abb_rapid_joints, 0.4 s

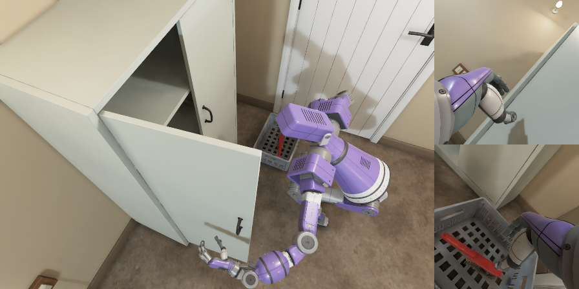R joints 13 66 -11 101 -146 15 -159, 420 -401 263, 1 -5 -100, 97 23 0, 66, tips 15 6 124, 21 87 125, 4 87 125, -12 88 122. L joints -7 71 65 58 1 56 157, 480 675 780, 75 -66 3, -61 -71 -34, 50, tips 15 -14 124, 21 -79 125, 4 -80 125, -12 -80 122. Torso joints 12. Camera 255 871 1992, 28 -46 -84, -90 -43 -7
T_ROB_R: MoveAbsJ [12.9,65.8,-10.9,100.6,-145.9,15.2,-158.7], vmax, fine, tool0;
T_ROB_R: g_MoveTo 66.0;
T_ROB_R: Set_thumb [15.4,6.1,124.4];
T_ROB_R: Set_index [20.6,87.2,125.5];
T_ROB_R: Set_middle [4.1,87.1,125.2];
T_ROB_R: Set_ring [-12.0,87.9,121.8];
T_ROB_L: MoveAbsJ [-7.2,71.1,65.3,57.5,1.1,55.7,157.4], vmax, fine, tool0;
T_ROB_L: g_MoveTo 50.3;
T_ROB_L: Set_thumb [14.7,-14.2,124.0];
T_ROB_L: Set_index [20.8,-79.4,125.5];
T_ROB_L: Set_middle [4.3,-79.6,125.3];
T_ROB_L: Set_ring [-12.2,-79.9,121.8];
Set_torso [11.6];

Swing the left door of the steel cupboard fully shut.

T_ROB_R: MoveAbsJ [11.6,66.5,-9.6,101.6,-145.9,15.4,-157.8], vmax, fine, tool0;
T_ROB_R: g_MoveTo 66.5;
T_ROB_R: Set_thumb [15.4,6.2,124.4];
T_ROB_R: Set_index [20.6,87.0,125.5];
T_ROB_R: Set_middle [4.2,86.5,125.1];
T_ROB_R: Set_ring [-12.0,88.1,121.8];
T_ROB_L: MoveAbsJ [-7.3,70.8,65.5,58.0,1.0,55.4,157.4], vmax, fine, tool0;
T_ROB_L: g_MoveTo 50.0;
T_ROB_L: Set_thumb [14.7,-14.5,123.9];
T_ROB_L: Set_index [20.6,-79.3,125.5];
T_ROB_L: Set_ring [-12.2,-79.7,121.8];
